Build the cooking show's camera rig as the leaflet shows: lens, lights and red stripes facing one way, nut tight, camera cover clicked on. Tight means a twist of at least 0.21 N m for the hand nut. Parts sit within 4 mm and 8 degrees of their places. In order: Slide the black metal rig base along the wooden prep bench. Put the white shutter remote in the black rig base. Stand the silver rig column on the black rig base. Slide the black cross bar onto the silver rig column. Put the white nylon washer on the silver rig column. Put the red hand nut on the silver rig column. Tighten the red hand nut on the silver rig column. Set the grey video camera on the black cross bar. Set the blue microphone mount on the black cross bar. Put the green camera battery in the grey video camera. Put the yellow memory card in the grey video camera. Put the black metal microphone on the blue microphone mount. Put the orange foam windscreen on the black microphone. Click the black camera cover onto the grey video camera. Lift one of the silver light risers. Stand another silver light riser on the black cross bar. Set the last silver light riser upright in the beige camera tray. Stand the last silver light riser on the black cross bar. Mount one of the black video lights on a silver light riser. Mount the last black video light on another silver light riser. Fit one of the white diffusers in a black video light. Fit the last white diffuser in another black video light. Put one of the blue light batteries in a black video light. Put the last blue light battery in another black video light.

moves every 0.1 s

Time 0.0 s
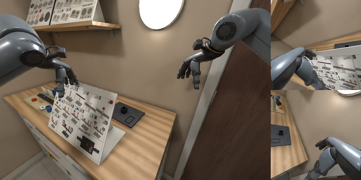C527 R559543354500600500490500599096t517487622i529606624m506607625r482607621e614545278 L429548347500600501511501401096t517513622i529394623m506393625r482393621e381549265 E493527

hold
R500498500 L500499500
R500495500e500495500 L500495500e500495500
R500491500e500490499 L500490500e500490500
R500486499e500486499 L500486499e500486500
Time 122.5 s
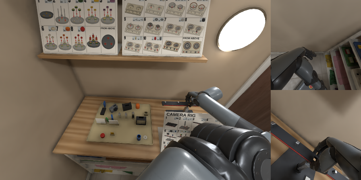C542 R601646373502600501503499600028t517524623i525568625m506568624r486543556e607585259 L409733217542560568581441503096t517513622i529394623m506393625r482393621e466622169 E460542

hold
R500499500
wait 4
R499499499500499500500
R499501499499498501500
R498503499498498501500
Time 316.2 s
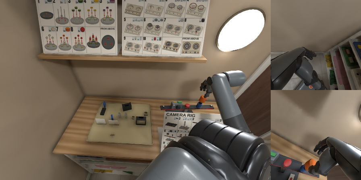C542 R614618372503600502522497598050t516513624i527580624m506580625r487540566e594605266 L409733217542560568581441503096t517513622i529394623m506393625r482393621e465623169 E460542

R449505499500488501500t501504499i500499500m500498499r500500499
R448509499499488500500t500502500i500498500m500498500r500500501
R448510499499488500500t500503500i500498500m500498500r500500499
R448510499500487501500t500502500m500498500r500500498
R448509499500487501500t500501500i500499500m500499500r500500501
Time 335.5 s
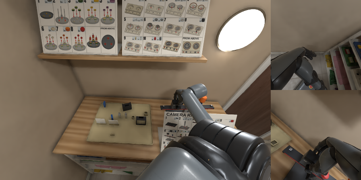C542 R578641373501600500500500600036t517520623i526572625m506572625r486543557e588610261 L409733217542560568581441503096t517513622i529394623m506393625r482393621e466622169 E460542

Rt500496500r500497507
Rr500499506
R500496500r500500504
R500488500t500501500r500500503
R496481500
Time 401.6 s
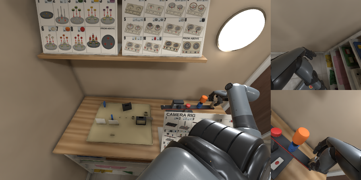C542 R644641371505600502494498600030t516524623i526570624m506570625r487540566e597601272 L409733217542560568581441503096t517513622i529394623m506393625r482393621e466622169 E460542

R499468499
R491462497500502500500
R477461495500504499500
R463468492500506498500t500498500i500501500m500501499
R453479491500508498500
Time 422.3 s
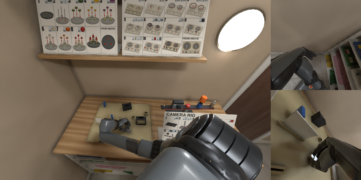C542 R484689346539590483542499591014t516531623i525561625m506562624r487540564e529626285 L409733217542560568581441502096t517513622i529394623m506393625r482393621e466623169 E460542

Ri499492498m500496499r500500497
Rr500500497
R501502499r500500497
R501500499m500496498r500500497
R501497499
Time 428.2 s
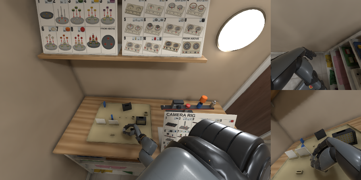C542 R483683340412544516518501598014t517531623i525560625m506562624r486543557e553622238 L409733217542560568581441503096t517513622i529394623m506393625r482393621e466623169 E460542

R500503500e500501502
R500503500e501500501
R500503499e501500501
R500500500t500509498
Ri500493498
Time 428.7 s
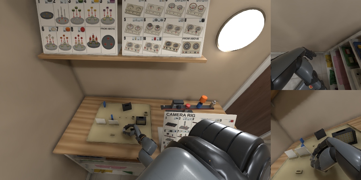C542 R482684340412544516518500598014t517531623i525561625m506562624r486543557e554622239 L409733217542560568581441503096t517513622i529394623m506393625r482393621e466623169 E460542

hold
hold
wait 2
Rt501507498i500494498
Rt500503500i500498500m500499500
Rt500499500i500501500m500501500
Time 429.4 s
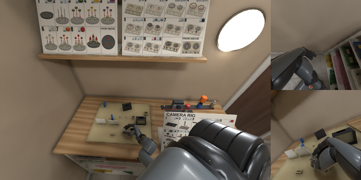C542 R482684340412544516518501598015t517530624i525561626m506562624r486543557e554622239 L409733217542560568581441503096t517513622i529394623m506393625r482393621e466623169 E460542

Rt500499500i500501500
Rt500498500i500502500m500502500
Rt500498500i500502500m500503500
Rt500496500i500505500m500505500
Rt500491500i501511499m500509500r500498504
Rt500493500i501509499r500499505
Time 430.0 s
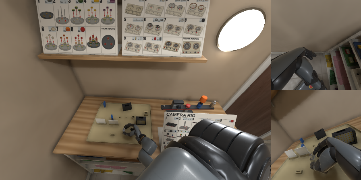C542 R482684340412544516518501598030t517523624i526570625m506570624r487542559e554622239 L409733217542560568581441503096t517513622i529394623m506393625r482393621e466623169 E460542

Rr500499505
Rr500499505
Rm500500501r500499505
R500499499r500499504
R500493499
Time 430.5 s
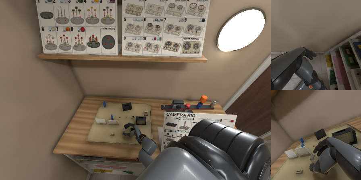C542 R482683340412544516518501598036t516521624i526573624m506573625r487541566e554622238 L409733217542560568581441503096t517513622i529394623m506393625r482393621e466623169 E460542

R500485500
R500475501
R499467502500500499500t500501500i500499500m500499500
R489469508499500494500
R479478517498499487500
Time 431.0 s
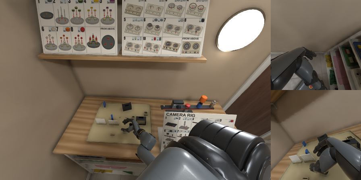C542 R479669343415550516518501598035t517521624i526572624m506572625r487540566e559620238 L409733217542560568581441502096t517513622i529394623m506393625r482393621e465623169 E460542

R473487522497499484500
R472495522496500482500e499512542
R473498520496500481500e500511551
R476499519497500481500e497508553
R481499514497500481500e489506544
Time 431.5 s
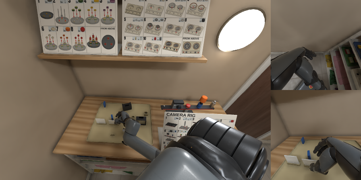C542 R466668354437577511518500598034t517521624i526572624m506572625r487540566e560626261 L409733217542560568581441503096t517513622i529394623m506393625r482393621e466623169 E460542

R485499508497499481500
R494499498497499481500
R504499489497500482500
R511499485497500482500
R514500483496499481500
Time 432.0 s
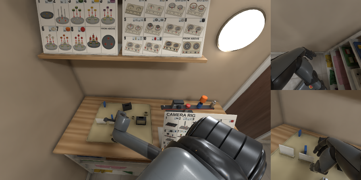C542 R468668350467594506518500598034t517521624i526572624m506572625r487540566e554627271 L409733217542560568581441503096t517513622i529394623m506393625r482393621e466623169 E460542

R515500484496500481500
R516501484497500482500
R516501486497500484500
R515501487497500487500
R512500490498500491500
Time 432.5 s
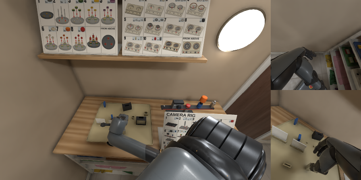C542 R477668342496600501518500598034t517521624i526572624m506572625r487540566e552627271 L409733217542560568581441503096t517513622i529394623m506393625r482393621e466622169 E460542

R509500493499499494500e503499502
R505501496
R502501498499500498500
hold
R500500500
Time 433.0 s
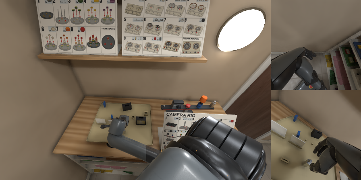C542 R479668340501600499518501598034t517521624i526572624m506572625r487540566e553627271 L409733217542560568581441503096t517513622i529394623m506393625r482393621e466623169 E460542

hold
hold
hold
hold
R500507500501499500500
R500515501501497500500
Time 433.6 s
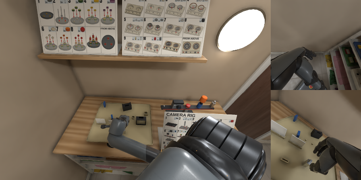C542 R479670340501600500517500599034t517521624i526572624m506572625r487540566e553627271 L409733217542560568581441503096t517513622i529394623m506393625r482393621e466623169 E460542

R501524501501496500500
R501529501501497500500
R500526500
R499519500
R499510499
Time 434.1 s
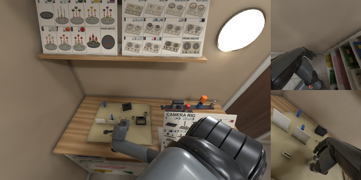C542 R480683341501600501513499599034t517521624i526572624m506572625r487540566e554627271 L409733217542560568581441503096t517513622i529394623m506393625r482393621e466623169 E460542

hold
hold
Rt500503500i500498500m500497500
Rt500505500i500496500m500494500
Ri500496500
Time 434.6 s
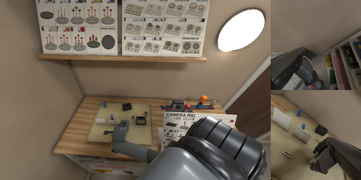C542 R480683341501600501513499599028t517525624i526570624m506568625r487540566e554627271 L409733217542560568581441503096t517513622i529394623m506393625r482393621e466623169 E460542

Rt500504500i500496500m500494500
Rt500504500i500496500m500494500
Rt500504500i500496500m500494500
Rt500504500i500496500m500494499
Rt500504500i500496500m500494499
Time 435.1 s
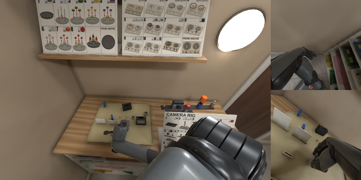C542 R480683341501600501513499599017t517529624i525564624m506561625r487540566e554627271 L409733217542560568581441503096t517513622i529394623m506393625r482393621e466623169 E460542

Rt500499500i500496500m500499499
Ri500495500
Ri500495500
Rt500504499i500500499m500499500
Rt501509498i500500499m500497499r500500499
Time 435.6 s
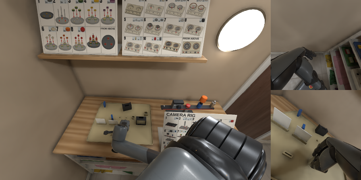C542 R480683341501600501513499599016t517528624i525561624m506560624r487540566e554627271 L409733217542560568581441503096t517513622i529394623m506393625r482393621e466623169 E460542

Rt501511498i500499499m500496499r500500497
Rt501509498i500497499
Rt500507498r500500497
Ri500496499r500500497
R500498501
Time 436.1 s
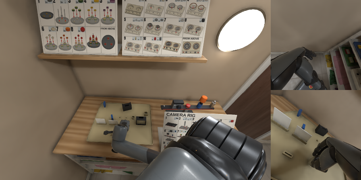C542 R480683341501600501513499599014t517531623i525561624m506560625r487541562e554627271 L409733217542560568581441503096t517513622i529394623m506393625r482393621e466623169 E460542

R500496501r500500497
R500493500
R500490499m500495498r500501497
R500490500e503499503
R500492500
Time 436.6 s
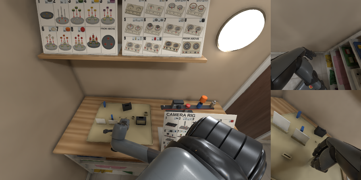C542 R480679341501600501513499599014t517530623i525561624m506559625r487541558e555627271 L409733217542560568581441503096t517513622i529394623m506393625r482393621e466623169 E460542

Rm500496498r500501499
R500499500
hold
hold
R500492502
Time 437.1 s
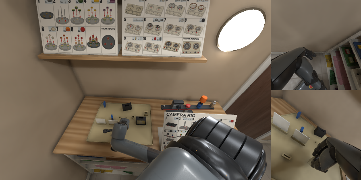C542 R480678341501600501513499599014t517530623i525561624m506559624r487542557e555627271 L409733217542560568581441503096t517513622i529394623m506393625r482393621e466623169 E460542

R501485504500499500500
R503480512
R507478521500498500500
R516478529500497499500
R526480533501496499500
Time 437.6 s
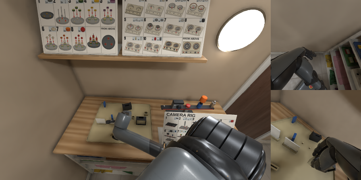C542 R485667351502600501509499600014t517530623i525561624m506559624r487542557e557626276 L409734217542560568581441503096t517513622i529394623m506393625r482393621e466623169 E460542

R533480533501496500500e523492513
R537480530501496500500e526490512
R539480527501496499500t501508498i500496499m500495498
R540480524501496499500t501509498m500494498r500501499
R542481521501496499500t501510498i500495499
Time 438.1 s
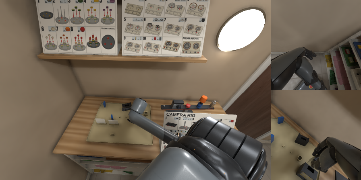C542 R506656366502600503501497600013t517530623i525561624m506559624r486543557e570620280 L409733217542560568581441503096t517513622i529394623m506393625r482393621e466622169 E460542

R544481518501496499500
R546481515500496499500
R546480512501496499500e531480494
R547480508501496499500
R547480504501496499500
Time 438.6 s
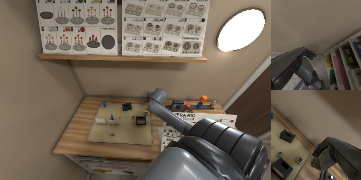C542 R531645373503600504493496600013t517531624i525561625m506559625r486543556e586611277 L409733217542560568581441503096t517513622i529394623m506393625r482393621e465623169 E460542

R545480502501496499500
R543481500501496499500
R538487500500496499500
R532494500500497499500
R521500501500498500500
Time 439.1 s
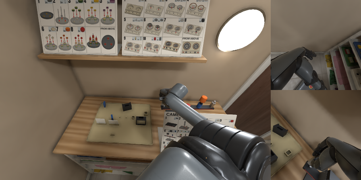C542 R551638373504600505486496599013t517531624i525561625m506559625r486543556e597601268 L409733217542560568581441502096t517513622i529394623m506393625r482393621e465623169 E460542

R512504501500499500500
R506504500
R503502500
hold
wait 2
R500500500
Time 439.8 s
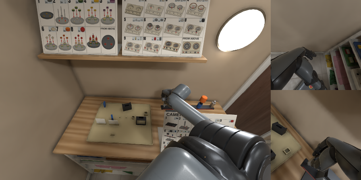C542 R555640373504600505485496599013t517531624i525561625m506559625r486543556e598600266 L409733217542560568581441503096t517513622i529394623m506393625r482393621e466623169 E460542

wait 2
R501501499
R502503499500500501500
R502504500500500502500
R501503500
R500502500
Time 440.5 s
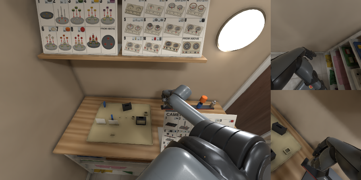C542 R555641373502600505486495599013t517531624i525561625m506559625r486543556e598601266 L409733217542560568581441503096t517513622i529394623m506393625r482393621e466623169 E460542

R500503500
R500503500
R500503500
R500504500
R500504500
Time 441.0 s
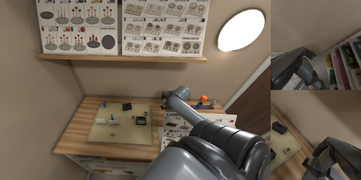C542 R555643373502600505485496599013t517531624i525561625m506559625r486543556e597601265 L409733217542560568581441503096t517513622i529394623m506393625r482393621e466623169 E460542

R500504500
R500504500t499509498m500494497
R500504499
R500504499
R500503500
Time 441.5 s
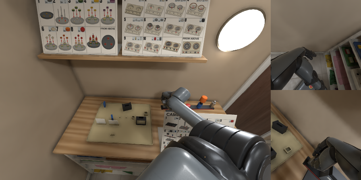C542 R555645373502600505485496599013t516530624i525560625m506559624r486543556e597602265 L409733217542560568581441503096t517513622i529394623m506393625r482393621e466623169 E460542

Rt500508498i500497499
R500501500t500507498i500498499m500496498
hold
hold
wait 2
R501500500
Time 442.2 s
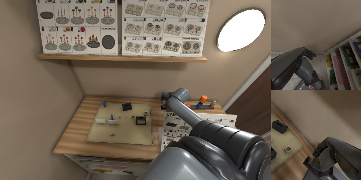C542 R555646373502600505485495599013t516530624i525561624m506559624r486543556e597602265 L409733217542560568581441503096t517513622i529394623m506393625r482393621e466623169 E460542

hold
R501500500
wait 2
Rt501505499
Rt500502500i500499500m500498500
Rt500499500i500501500m500501500
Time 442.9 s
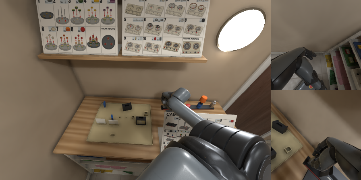C542 R556646373502600505485495599014t517530624i525561624m506559625r486543556e597602265 L409733217542560568581441503096t517513622i529394623m506393625r482393621e466623169 E460542

Rt500499500
Rt500498500i500502500m500502500
Rt500498500i500503500m500503500
Rt500495500i501506500m500506500r500499501
Ri501507500m500508500r500499505
